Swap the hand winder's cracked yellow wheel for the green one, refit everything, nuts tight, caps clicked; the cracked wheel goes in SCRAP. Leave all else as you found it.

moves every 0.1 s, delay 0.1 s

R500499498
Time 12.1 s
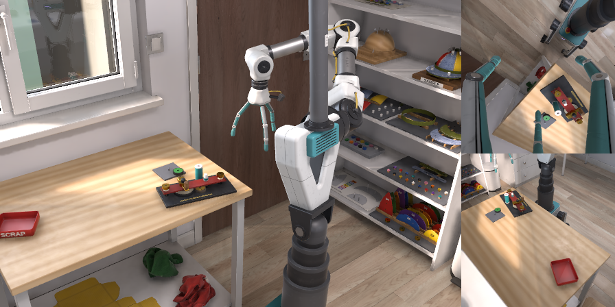C530 R527728679500600500430500429175t500404700i583548700m417548700e607640712

B501504504
B504514514
B507529528
B510543542
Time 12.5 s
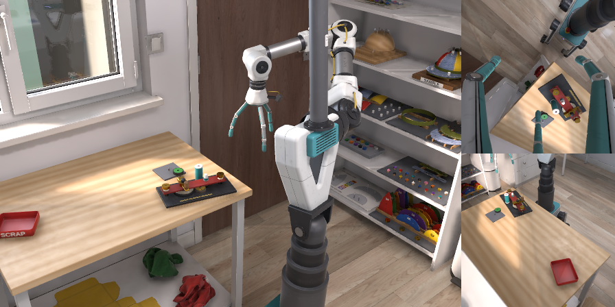C530 R522729677499600499431499427175t500404700i583548700m417548700e603639712

B512553552
B514559558
B514560560
B513557558
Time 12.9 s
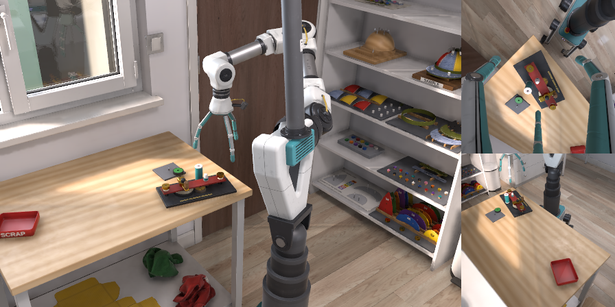C530 R487728654500600500444500417175t500404700i583548700m417548700e564638703

B512551552
B510541543
B507529531
B504515517
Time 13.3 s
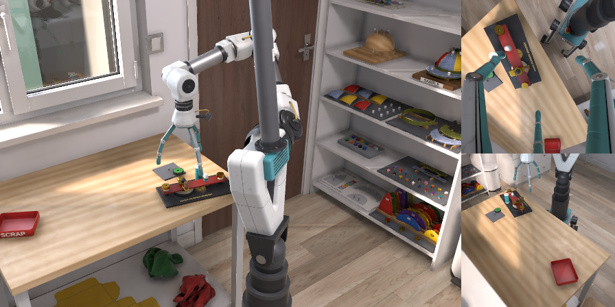C530 R460728630501600500456501410175t500404700i583548700m417548700e529639689

hold
hold
hold
hold
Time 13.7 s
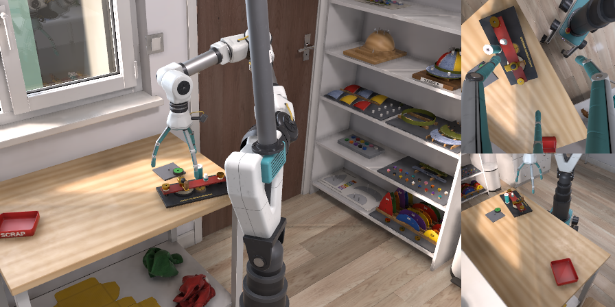C530 R458728629500600500458500409175t500404700i583548700m417548700e524641687

hold
hold
hold
hold
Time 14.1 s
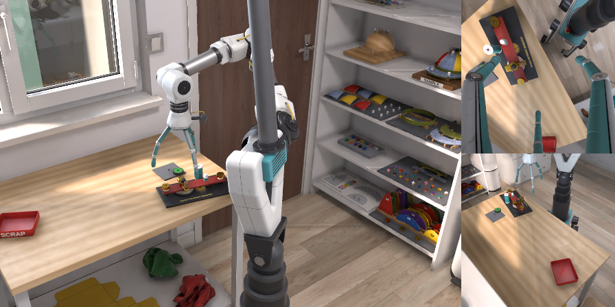C530 R458728628500600500458500409175t500404700i583548700m417548700e523640686

hold
hold
hold
hold
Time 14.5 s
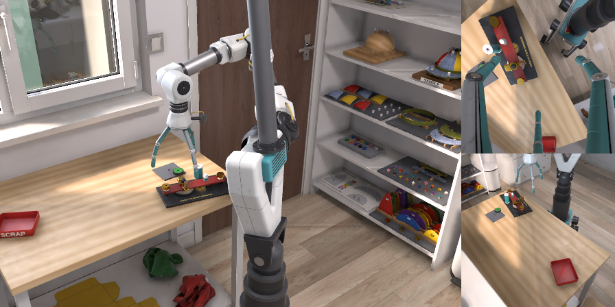C530 R458728628500600500458500409175t500404700i583548700m417548700e523640686

hold
hold
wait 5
R500501503500495500500t500503500i497499500m503499500
R499503508500490500500t500509500i492496500m508496500
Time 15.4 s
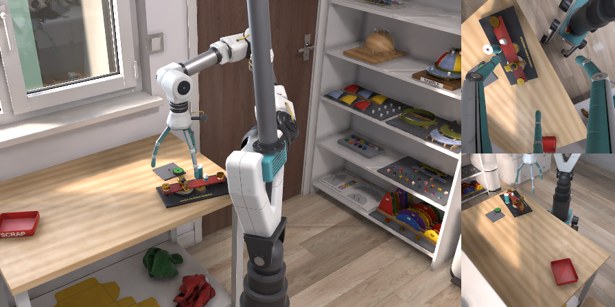C530 R458728628500600500458500409175t500404700i583548700m417548700e523640686

R499507512500486500500t500512500i490494500m510494500
R499510514500484500500t500511500i491494500m509494500e507521511
R499513516501482500500t500511500i491494500m509494500e506527513
R499516518501480500500t500511500i491495500m510495500
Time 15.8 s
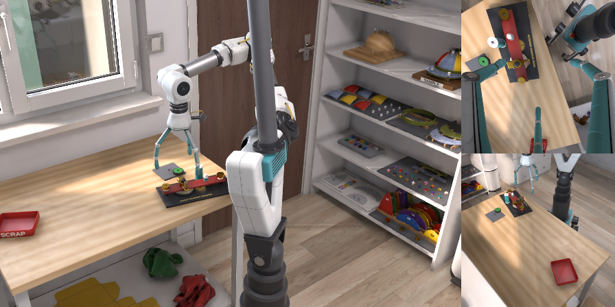C530 R457731633501600499474499404152t500418700i571541700m429541700e524643688

R498518519501479501500t500511500i490495500m510495500
R498519519500478501500t500511500i490495500m510495500
R499520519500478500500t500511500i490494500m509494500
R499521519501479500500t500511500i491494500m509494500
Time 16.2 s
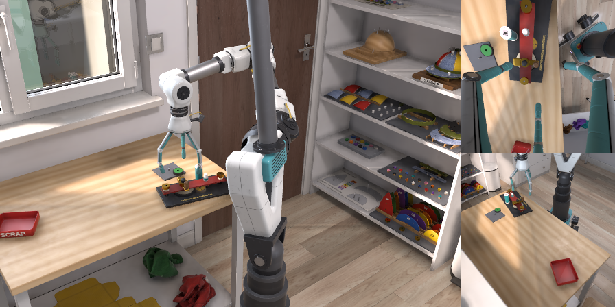C530 R457738640500600499499499400123t500432700i559534700m441534700e527652692

R499521519501480500500t500511500i490494500m510494500
R498520517501481501500t500511500i490494500m510494500
R499519515500483500500t500511500i490494500m510494500e509521507
R499517513500485500500t500512500i490494500m510494500e507521506
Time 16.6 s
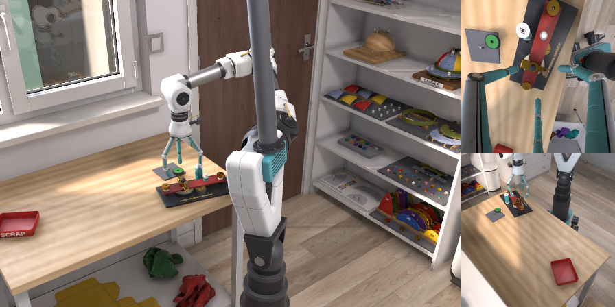C530 R456746647500600500524500403095t500447700i547527700m453527700e529658694

R499515510501488500500t500512492i490494494m510494494
R499515508501491500500t500512482i490494485m510494485
R500518504501494501500t500512471i490494475m510494475
R500523501t500511476i490495474m510495474
